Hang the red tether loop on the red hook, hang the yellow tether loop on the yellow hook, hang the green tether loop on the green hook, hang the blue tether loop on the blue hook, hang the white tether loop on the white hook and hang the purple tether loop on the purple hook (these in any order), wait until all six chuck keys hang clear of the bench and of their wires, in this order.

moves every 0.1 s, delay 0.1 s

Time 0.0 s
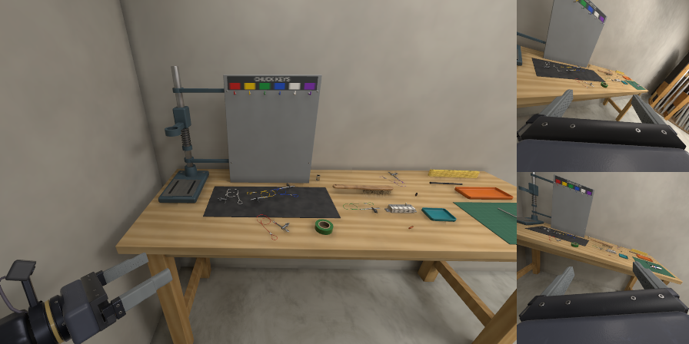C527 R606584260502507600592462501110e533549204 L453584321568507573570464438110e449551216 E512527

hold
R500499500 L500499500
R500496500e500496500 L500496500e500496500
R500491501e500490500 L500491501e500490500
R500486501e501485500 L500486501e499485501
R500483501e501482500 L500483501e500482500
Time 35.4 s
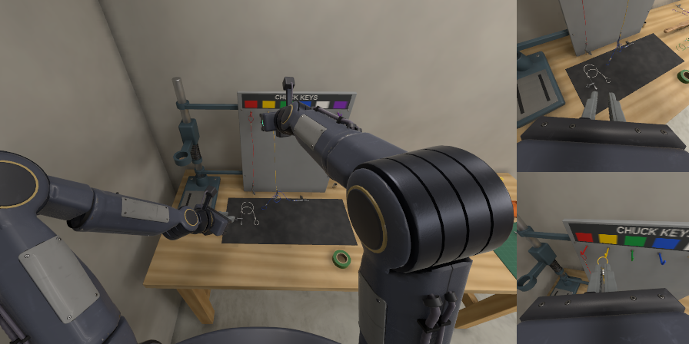C543 R509589405477545586597500526005e535538280 L476656358540572557582500443020e417551293 E500544

R502504513515500503500
R501504511513500503500
R501505508514500504500
R499508504514499504500
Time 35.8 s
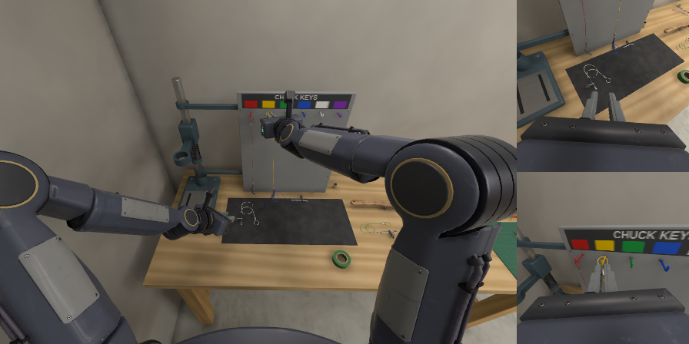C544 R509591410476526594597500524005e550540289 L476656358540572557582500443020e416551293 E500544

R499508502515499504500
R499508501515500504500
R499507501515500504500
R499506501515500504500
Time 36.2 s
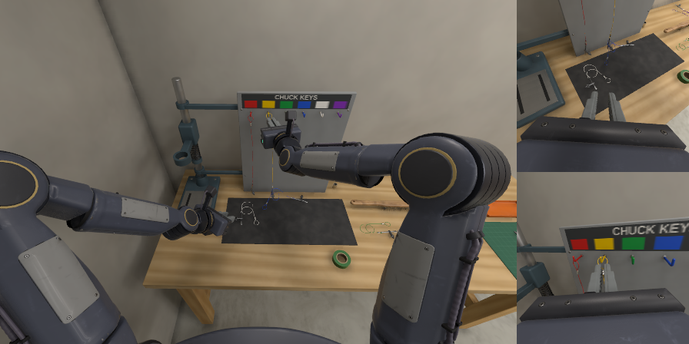C544 R509595412475505597597500525005e559547299 L476656358540572557582500443020e416551293 E500544

R500504500511499503500
hold
R500498499501500500500
R500498499
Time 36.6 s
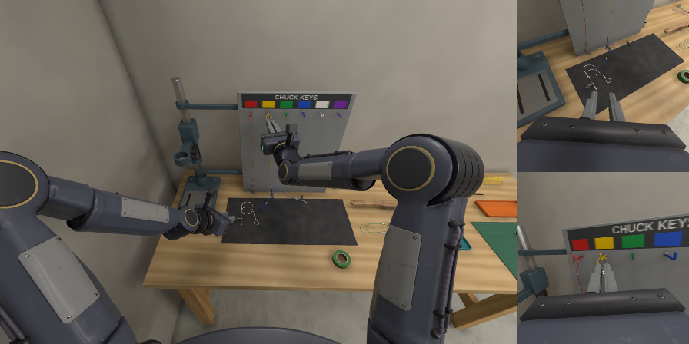C544 R509596412474492596597500526005e559551305 L476656358540572557582500443020e416551293 E500544

hold
hold
hold
hold
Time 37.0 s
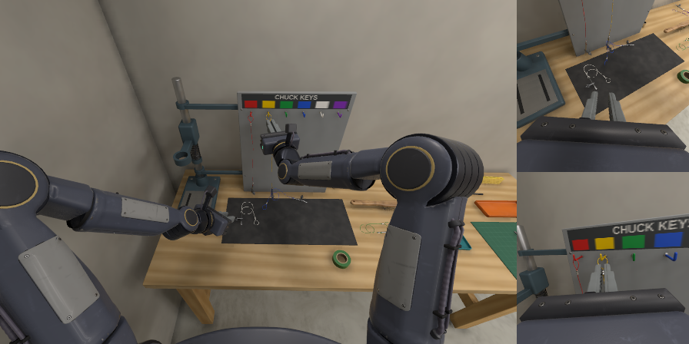C544 R509596412475492596597500525005e559551305 L476656358540572557582500443020e416551293 E500544

hold
hold
L507505507500501500506
L514512516501502499500
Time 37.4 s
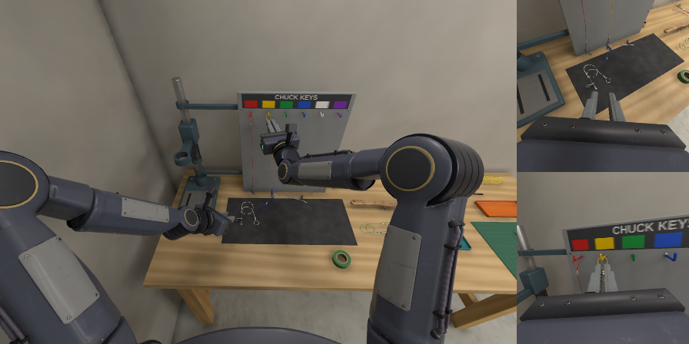C544 R509596412475492596597500525005e559551305 L476656358540572557582500443020e416551293 E500544

L521520527501502499500
L526523532501503499500
L530526537501503500500
L530527537502503500500
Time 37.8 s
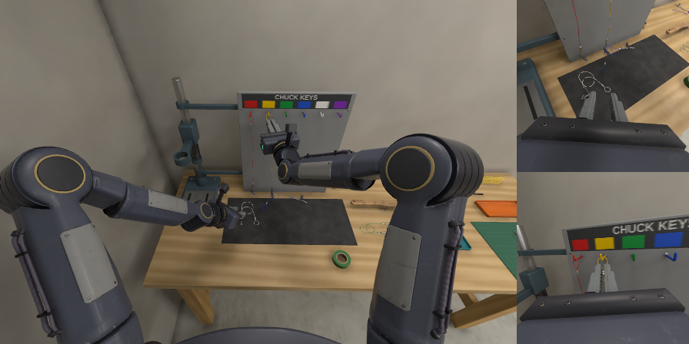C544 R509596412475493597597500525005e559551305 L485664370543571556580499440026e420560306 E500544

L531528538502504499500
L530527537502504499500
L529526536501503499500
L527524534501503499500
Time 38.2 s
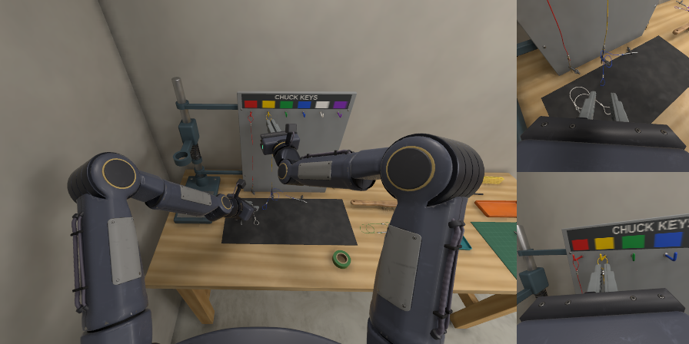C544 R509596412475493597597500525005e559551305 L497676386546569556577500436026e428574320 E500544

L521519527501502499500
L515513519
L508505509501501500500
hold
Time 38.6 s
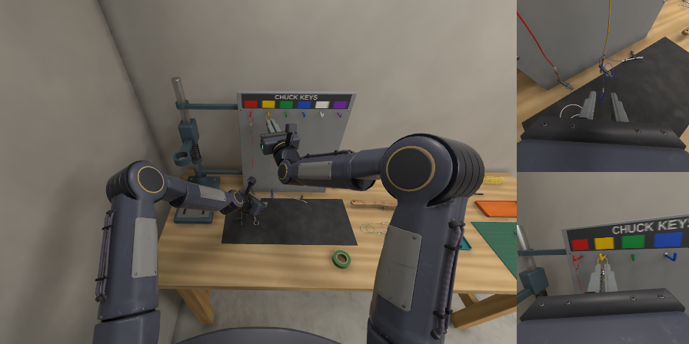C544 R509596412475492597597500525005e559551305 L505684396548569555575500434026e435586328 E500544

hold
hold
hold
L503504503
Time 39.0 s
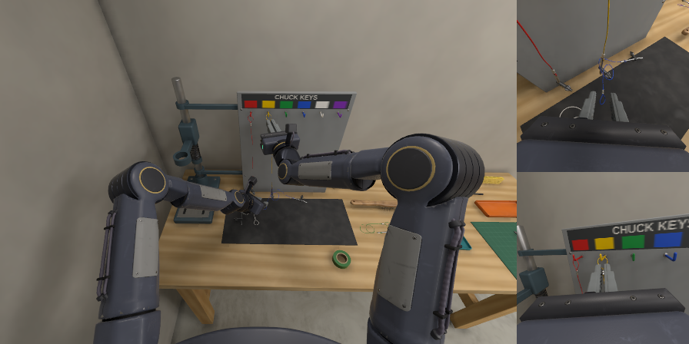C544 R509596412475492596597500525005e559551305 L505684397548568555575500434026e436587329 E500544

L506509507500500500497
L509513508
L509512509
L508511508
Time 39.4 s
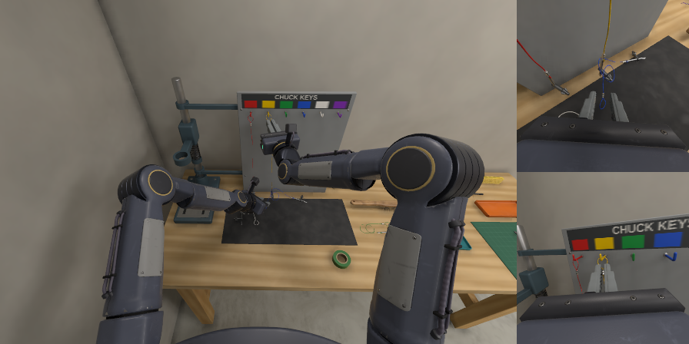C544 R509596412475493597597500525005e559551305 L508688400549568554575500433026e438590330 E500544

L507509507
L504505504
hold
hold
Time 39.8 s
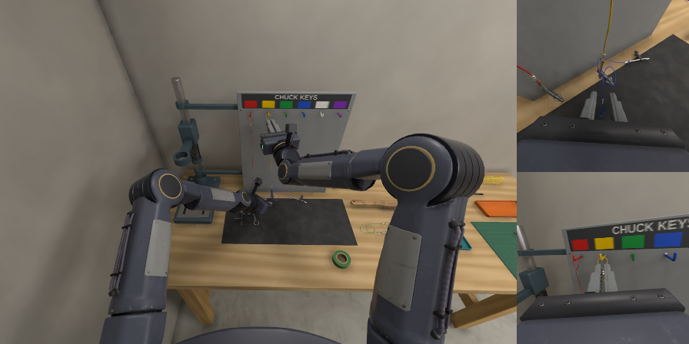C544 R509596412475492597597500525005e559551305 L510691402548568555575500434023e442595332 E500544

L500499498500500500477
L500499499
hold
hold
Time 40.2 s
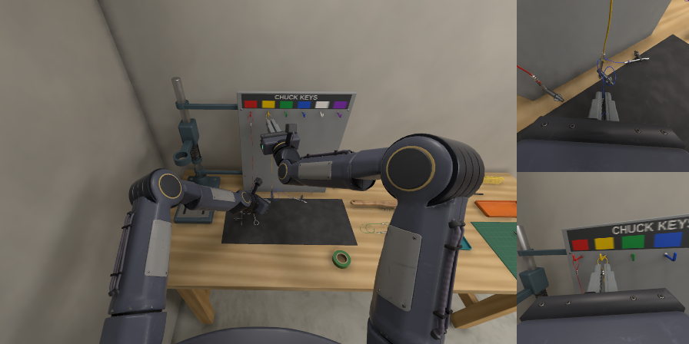C544 R509596412475492596597500525005e559551305 L510691402548568555575500434004e442595332 E500544

hold
hold
hold
hold
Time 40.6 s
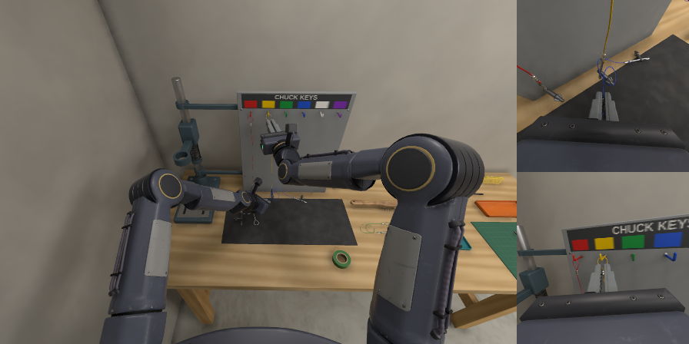C544 R509596412475492596597500525005e559551305 L510691402548568555575500434004e442595332 E500544

L500498498
L499492495
L499486491
L499486485499502501500
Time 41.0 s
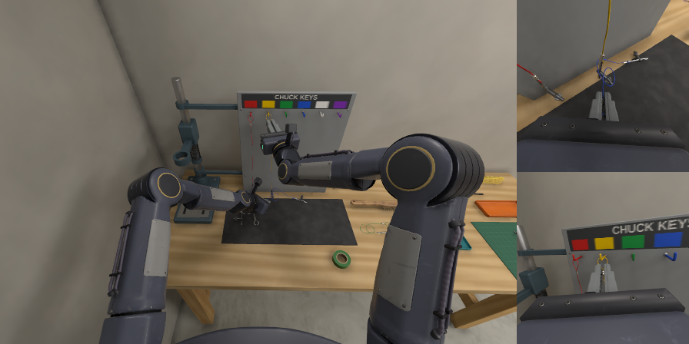C544 R509596412475492596597500525005e559551305 L510689401548568555575500434004e441594332 E500544

L500491479498505502500
L501496476497507503500
L501498477497507503500
L502501479496507504500
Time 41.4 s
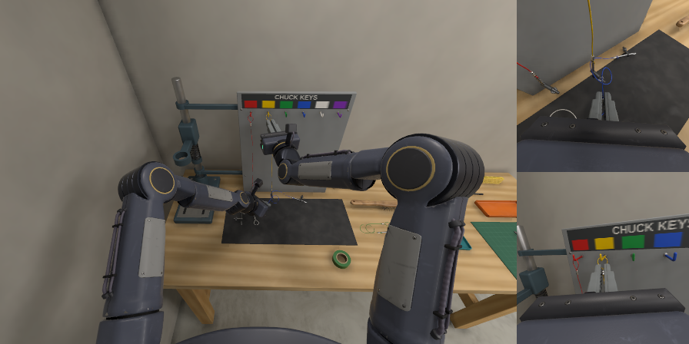C544 R509596412475492596597500525005e559551305 L510686393550571549570500429004e440587330 E500544

L502502483496506505500
L503504489495505506500
L503505496494503506500
L503506500494502507500
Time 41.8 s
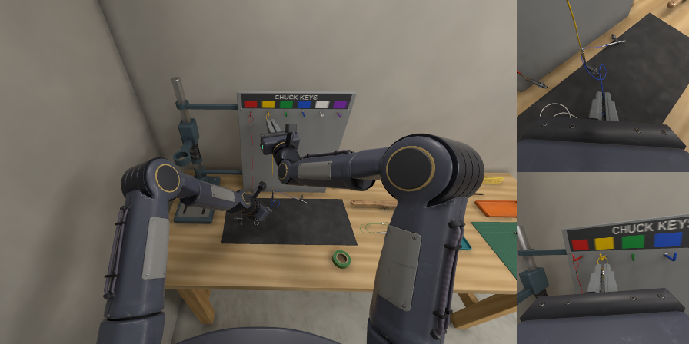C544 R509596412475492597597500525005e559551305 L511688388548578540564500423004e444583328 E500544

L502506500495502507500
L502506499495502507500e527499498
L502506499494502507500e525502498
L503506500494502508500e525503498
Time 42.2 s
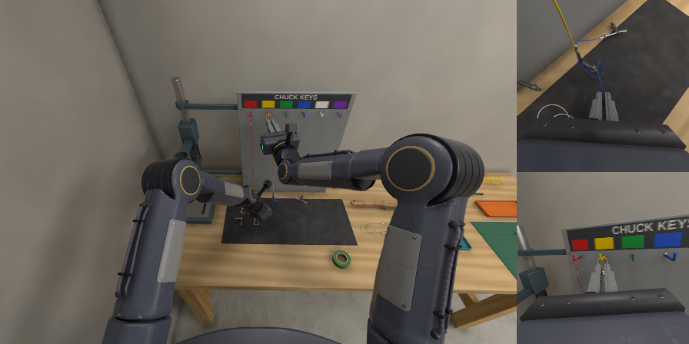C544 R509596412475492597597500525005e559551305 L512690388542585532562500421004e456581327 E500544

L503505500495501508500e524504498
L502505499496501507500e520504498
L502504499496501506500e519506499
L501502500e512505500
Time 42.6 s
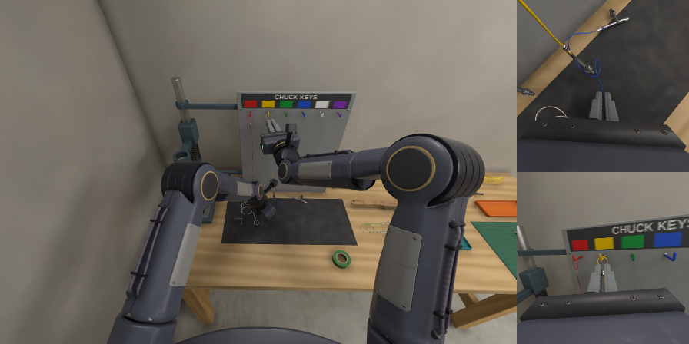C544 R509596412475492597597500525005e559551305 L513693388533591525560500420004e465582327 E500544

L500500500e505503500
hold
L500499499500501500500
L500499499
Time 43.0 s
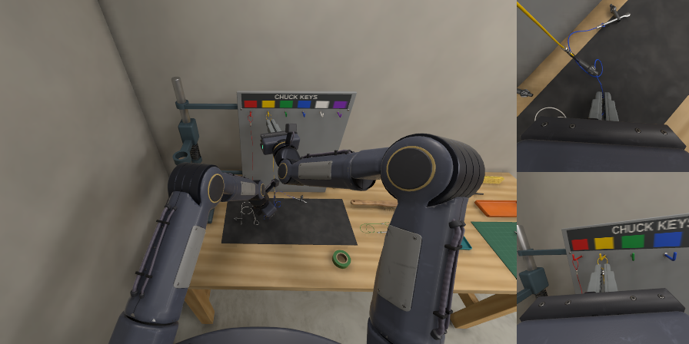C544 R509596412475492596597500525005e559551305 L513693388531592524560500420004e468583326 E500544

hold
hold
hold
L499499499
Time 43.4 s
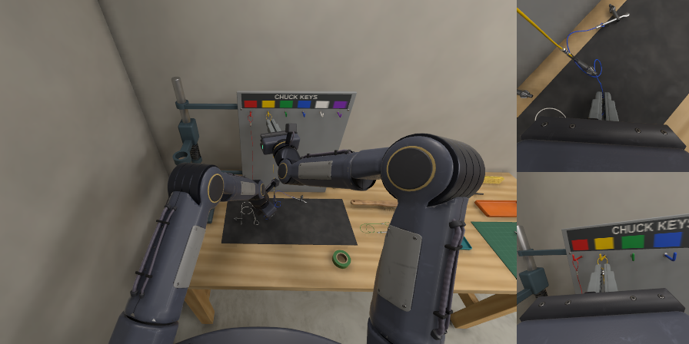C544 R509596412475492596597500525005e559551305 L513693388531592523559500420004e468583326 E500544

hold
hold
hold
hold
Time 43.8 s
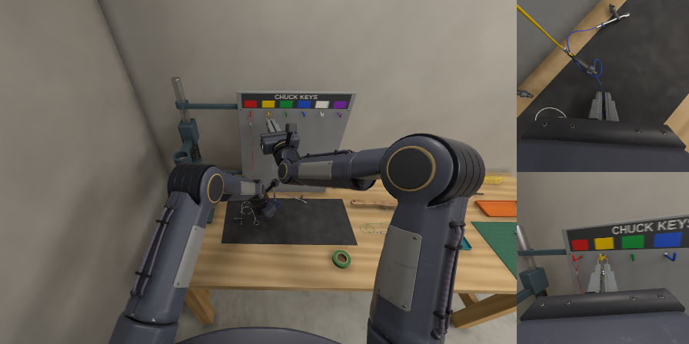C544 R509596412475492596597500525005e559551305 L513693388531592523559500420004e468583326 E500544

R499497497496500499500 L499498499
R498494496492500498500 L498498500501500499500
R498490495491500497500 L495498502502500497500
R499489495491500497500 L493498503503500496500
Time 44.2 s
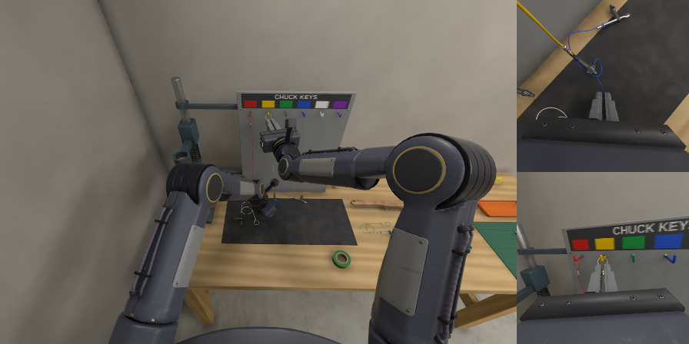C544 R509594411475500597597500525005e559549302 L513693388532592524559500420004e467583326 E500544

R500488495491500498500 L491497504503500496500
R499488494492500499500 L491496505503500496500
R499492491495500499500 L490497505503500495500
R500496488497500499500 L490497506504500495500
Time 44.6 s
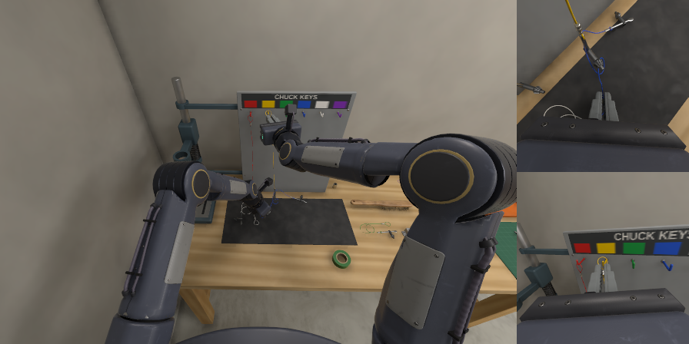C544 R509590410475511596597501525005e559544296 L509692391537589528559500420004e460583328 E500544

R502500487500500499500 L489497506504500495500
R505501488 L490497505503500495500
R513504492 L491498504503500496500
R522505495501500501500 L492498503503500496500
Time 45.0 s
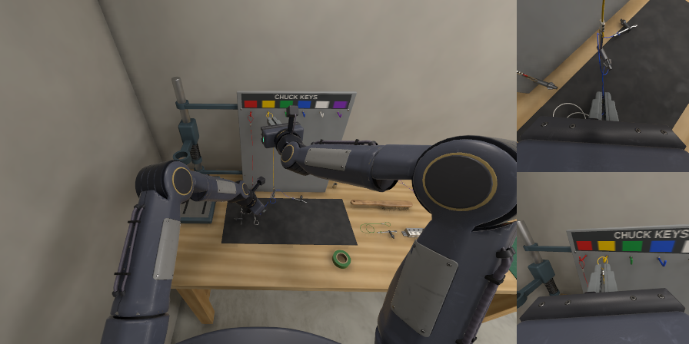C544 R510590405475512596597500525005e560542292 L505691393543584532560500420004e451585329 E500544

R526505497 L495498502
R526505497 L496498502501500498500
R523506498
R521506499
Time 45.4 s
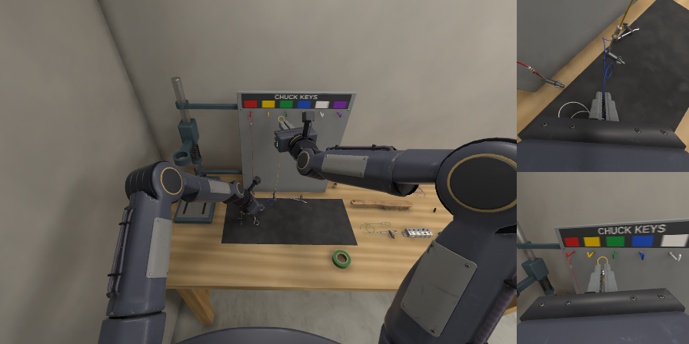C544 R520593404475511596597500525005e567543291 L503691394546582534560500420004e444586330 E500544

R520505499e517505501
R521504498e521506500
R521502498e521506499
R519500498e520506498
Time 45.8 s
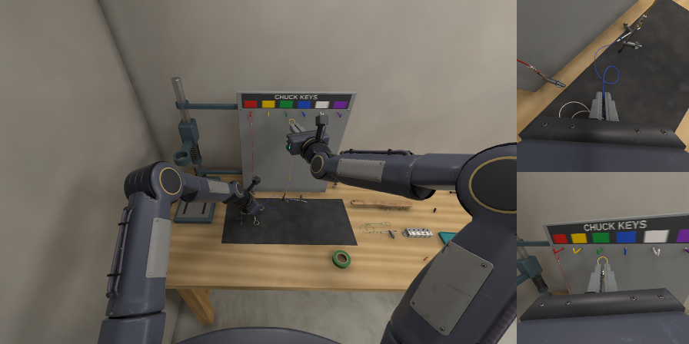C544 R529596404475512596597500525005e574545290 L503691394546582534560500420004e444587330 E500544

R518498499e518506497
R516499499e514505497
R510499499e507503499
Re502501501
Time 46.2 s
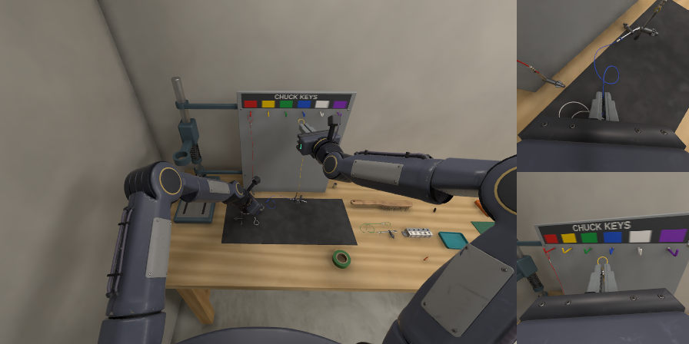C544 R536595404475512596597500525005e581547289 L503691394546582534560500420004e444586330 E500544

hold
hold
hold
hold
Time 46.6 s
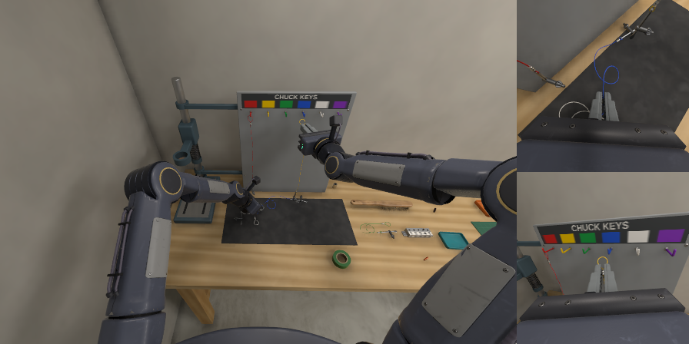C544 R536595404475511596597500525005e582547288 L503691394546582534560500420004e444587330 E500544

R499499498
R498499498
hold
R499499499
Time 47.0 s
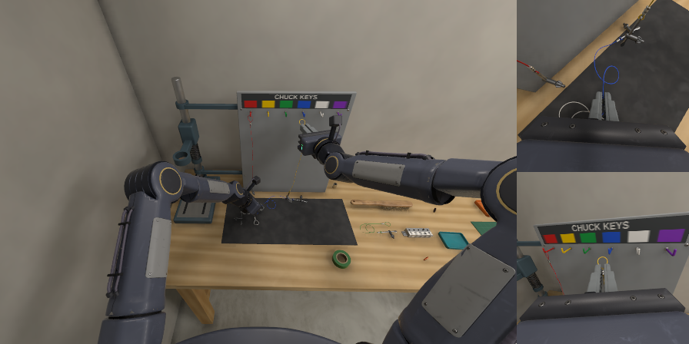C544 R536595404475511596597500525005e582547288 L503691394546582534560500420004e444587330 E500544

hold
hold
hold
hold
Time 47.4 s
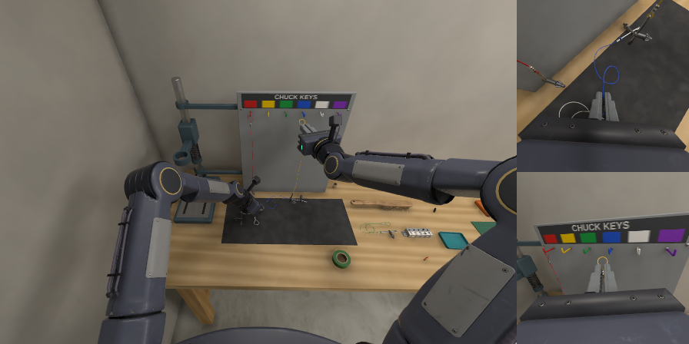C544 R536595404475512596597500525005e581547288 L503691394546582534560500420004e444587330 E500544

hold
hold
hold
hold
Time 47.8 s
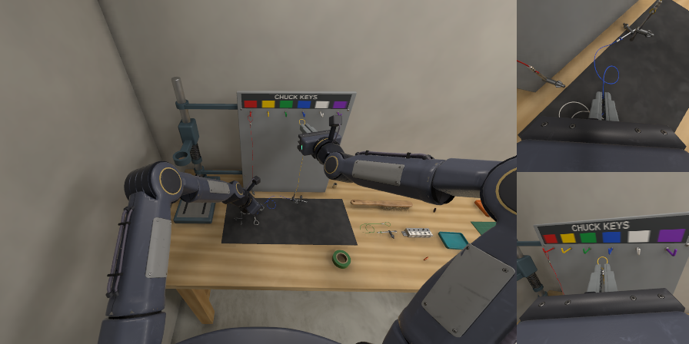C544 R536595404475512596597500525005e581547289 L503691394546582534560500420004e444587330 E500544

hold
hold
hold
hold
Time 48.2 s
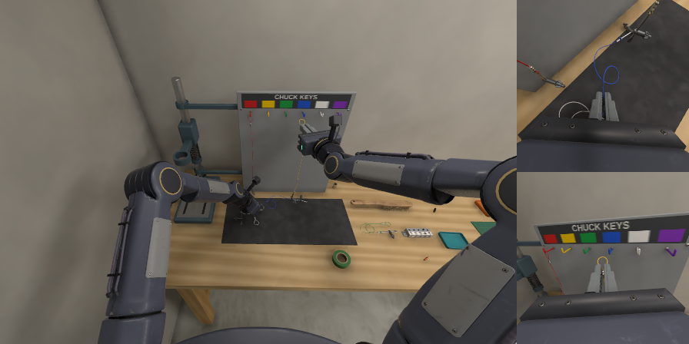C544 R536595404475512596597500525005e581547288 L503691394546582534560500420004e444587330 E500544

hold
hold
hold
R493496500499500499500 L502499496500497500500
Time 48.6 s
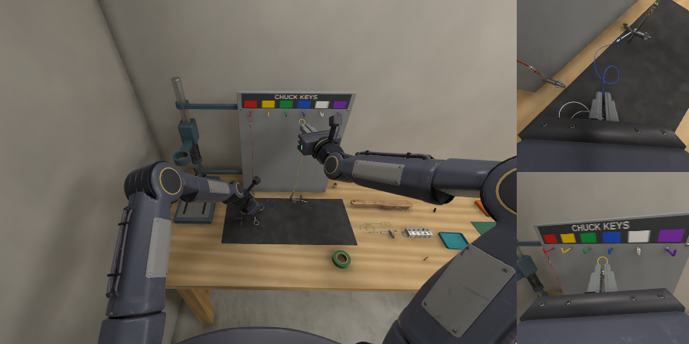C544 R536595404475511596597500525005e581547288 L503691394546582534560500420004e444587330 E500544

R486493500498500499500 L505500493500494500500
R481488500 L507500491500493500500
R480486499 L506499491500493501500
R479485499 L506499491500493501500
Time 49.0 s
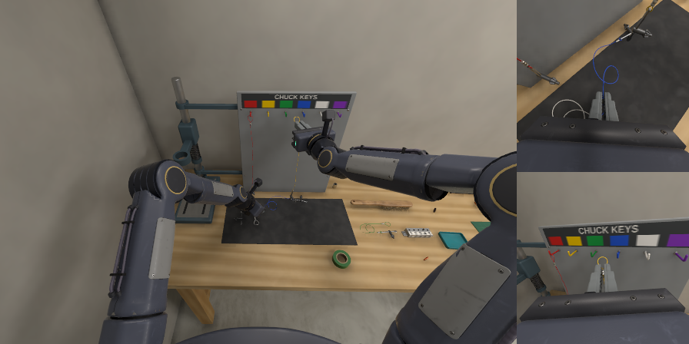C544 R531592405475513596597500525005e578545288 L505691392544582537565499424004e447584329 E500544

R479487499 L507499491500493500500
R479491499498500500500 L506500491500493500500
R480495499497500499500 L506500491500493500500
R480497498497500499500 L506500491500492501500
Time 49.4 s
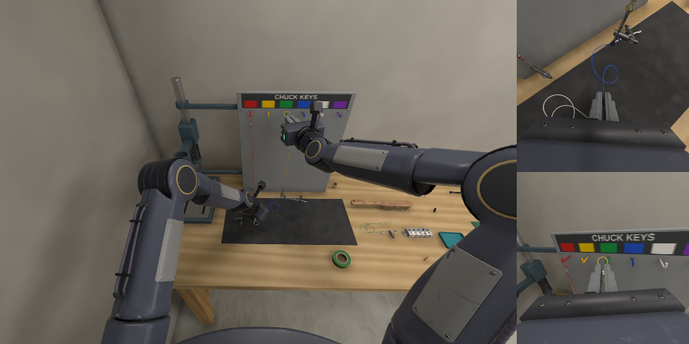C544 R522588405475515596597500525005e573543288 L508691389539582541573500431004e454581327 E500544

R480499499 L507500491500492501500
R480500499 L507500491500493500500
R480501500 L506500491500493500500
R480501501 L506499491500493500500
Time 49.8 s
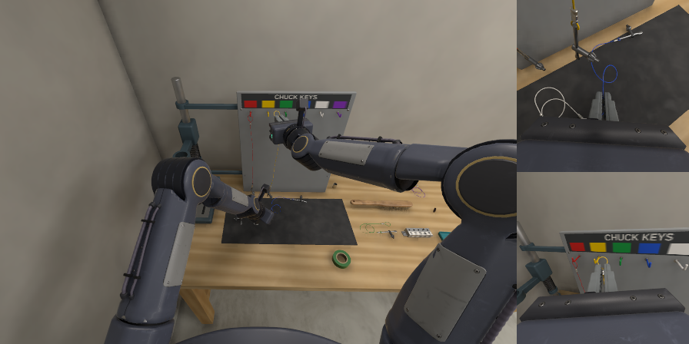C544 R514588405475517595597500525005e567542289 L511692386535582545580500439004e462578325 E500544

R483503503 L507499490500493500500
R490502505 L506500491500493501500
R496502508499500500500 L506500491500493501500
R499502510 L506499491500493500500
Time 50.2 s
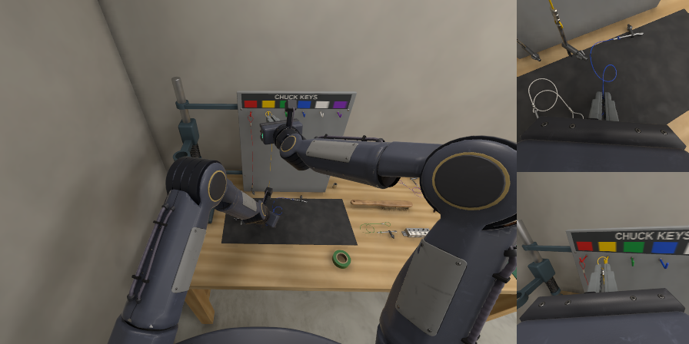C544 R509589407475517595597500525005e563543293 L513692382529583548585500448004e471576322 E500544

R500504509501500500500 L505499492500494500500
R500507507504500501500 L503500494500496500500
R500508504507500502500 L501500498
R499509502510500502500
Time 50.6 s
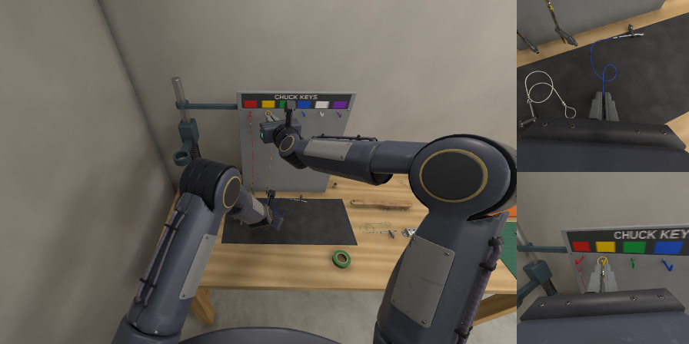C544 R509592411475515596597500525005e563546297 L515692380526583550589500454004e478575319 E500544

R499508502512500503500
R499507502513500503500
R499506501513500503500
R499503499509500502500
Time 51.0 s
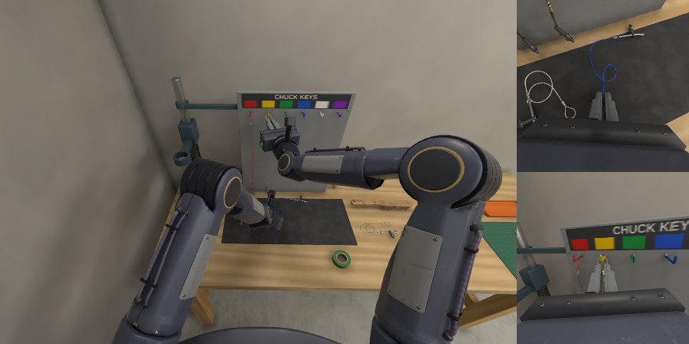C544 R509596412475498597597500525005e566552304 L515692380526583550589500454004e478575319 E500544

R499500499
hold
hold
hold
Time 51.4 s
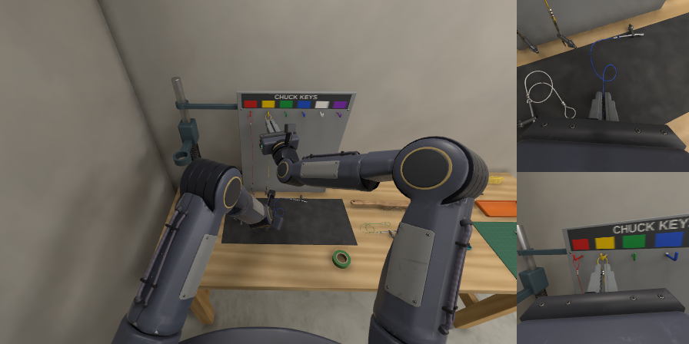C544 R508596412475492597597500525005e566555308 L515692380526583550589500454004e478575319 E500544

hold
hold
hold
hold
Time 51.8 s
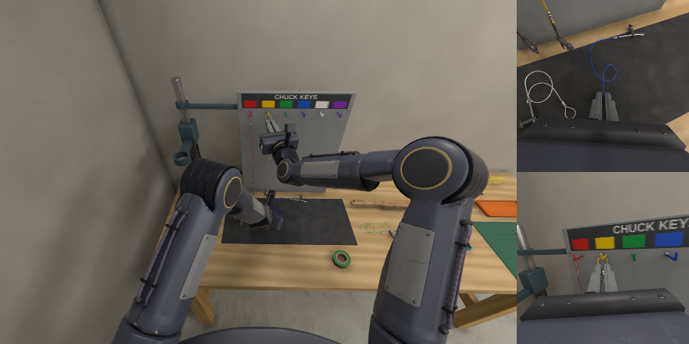C544 R508596412475493597597500525005e566555308 L515692380526583550589500454004e478575319 E500544

hold
hold
hold
hold
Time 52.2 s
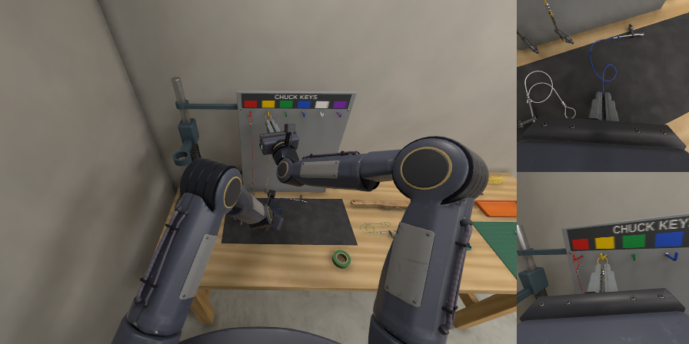C544 R508596412475493597597500525005e566555308 L515692380526583550589500454004e478575319 E500544

hold
hold
hold
hold
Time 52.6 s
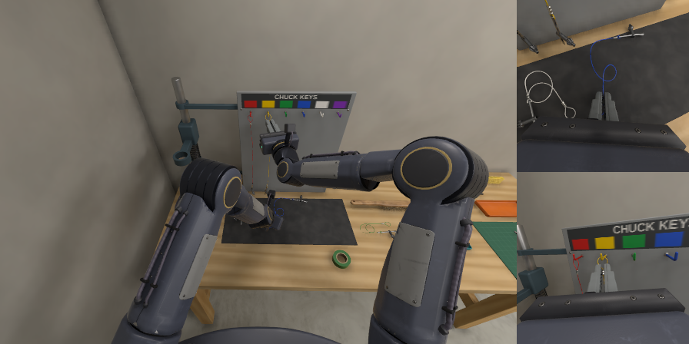C544 R508596412475493597597500525005e566555308 L515692380526583550589500454004e478575319 E500544

hold
hold
hold
hold
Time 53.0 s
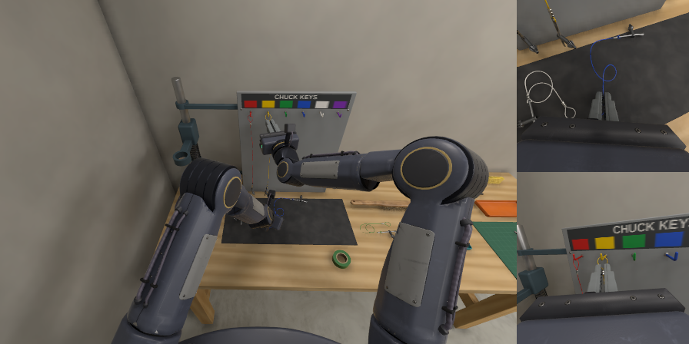C544 R508596412475493597597500525005e566555308 L515692380526583550589500454004e478575319 E500544

hold
hold
hold
hold
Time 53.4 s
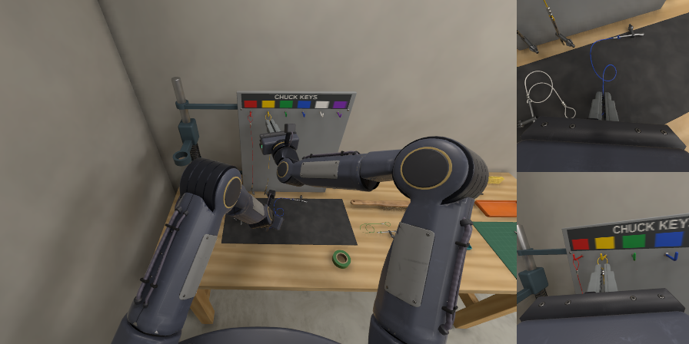C544 R508596412475493597597500525005e566555308 L515692380526583550589500454004e478575319 E500544

R500499498500500500515
R500499497 L500499499
R499501489497500499500 L503499499500497498500
R500503478494500499500 L506499498499493495500
R504505466490502498500e500480475 L510499497498490492500
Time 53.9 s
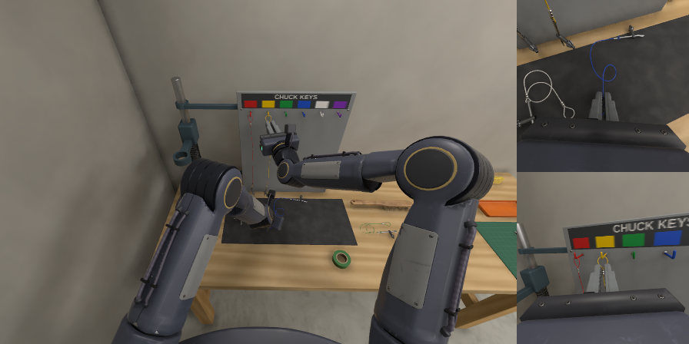C544 R508597410475495597597500525014e566554306 L516692380526582550590498457004e478575319 E500544

R512507460488504497500e501476467 L513499498497487491500
R526507464488508497500 L514499499497485490500e503505502
R540508471489512498500 L515499499496485489500e499506504
R548506480491515499500 L514500500496485489500e497507505
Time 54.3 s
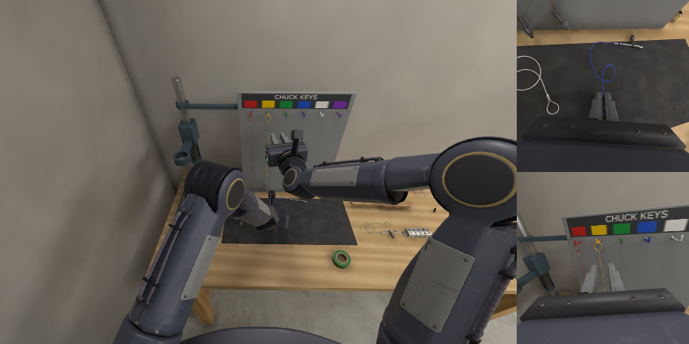C543 R516600396483511598599500517020e567545294 L521692379527581552596484475004e480576319 E500544

R552506484492516499500 L514500501497485489500e496508506
R551504487493516500500 L514500501497485489500e494509507
R545503488494515500500 L513499501497485489500e494509507
R535503490495512500500 L512499502497485489500e492510508
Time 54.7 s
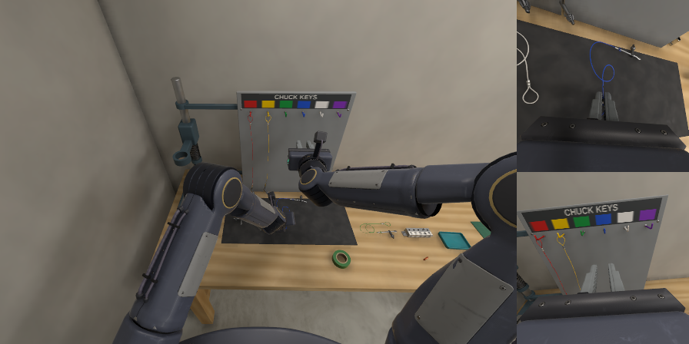C544 R537602390504522598600500496020e571540284 L527692380528579554595469497004e478579321 E500544

R526502492496509500500 L512499502497485489500e490512510
R514501495 L512499503497485489500e491514510
L512500503497485489500e491514509
R500499499 L511500504496486490500e490517510
